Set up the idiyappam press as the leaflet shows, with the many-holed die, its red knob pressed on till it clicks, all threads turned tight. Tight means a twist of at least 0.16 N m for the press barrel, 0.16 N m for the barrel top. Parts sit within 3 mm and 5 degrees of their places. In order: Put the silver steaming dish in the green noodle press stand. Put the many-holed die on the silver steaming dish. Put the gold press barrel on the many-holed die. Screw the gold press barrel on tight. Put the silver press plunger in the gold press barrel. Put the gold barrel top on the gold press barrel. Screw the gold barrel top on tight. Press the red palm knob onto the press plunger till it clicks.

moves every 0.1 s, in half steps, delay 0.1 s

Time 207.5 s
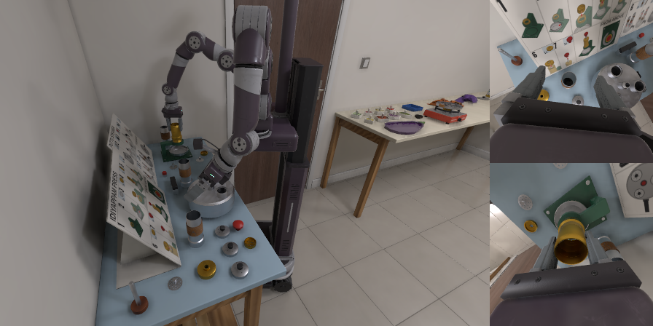C531 R406632555500600500400500498052e447519552 L465611391436576512521503598094e508501407

R502506504
R503506501
R503506501
R503506501
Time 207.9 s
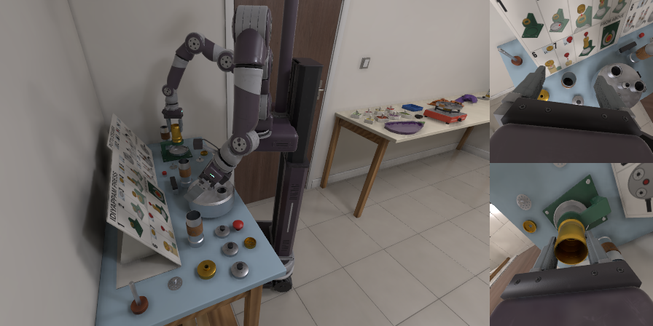C531 R406633555500600500400500498052e447520553 L465611391436576512521503598094e508501407

R503506501
R503508501
R503510501
R501498502500500500500
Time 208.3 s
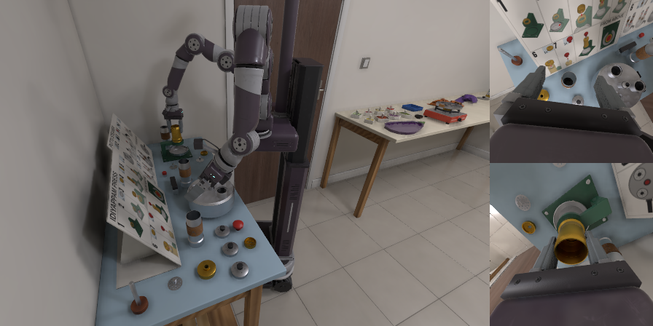C531 R406635555500600500400500498052e446521553 L466611391436576512521503598094e508501407

hold
hold
hold
hold
hold
